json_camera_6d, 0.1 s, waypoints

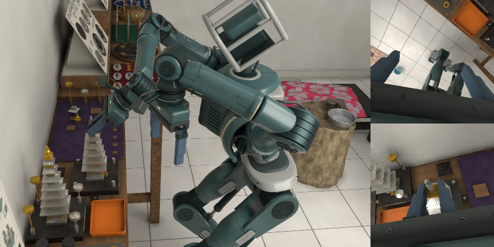R -282 16 1267, -75 60 28, -13 -55 83, 21. L -44 51 986, -7 85 52, -50 -48 72, 110. Base. Camera 923, 6 -83 -55
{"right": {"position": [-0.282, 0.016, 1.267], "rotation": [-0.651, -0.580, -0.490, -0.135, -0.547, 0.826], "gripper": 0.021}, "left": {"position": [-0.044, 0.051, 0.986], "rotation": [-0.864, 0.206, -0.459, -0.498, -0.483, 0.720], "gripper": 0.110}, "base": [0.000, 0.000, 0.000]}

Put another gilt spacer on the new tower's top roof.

{"right": {"position": [-0.282, 0.015, 1.266], "rotation": [-0.651, -0.580, -0.490, -0.134, -0.547, 0.826], "gripper": 0.035}, "left": {"position": [-0.045, 0.051, 0.986], "rotation": [-0.864, 0.206, -0.459, -0.498, -0.483, 0.721], "gripper": 0.110}, "base": [0.000, 0.000, 0.000]}
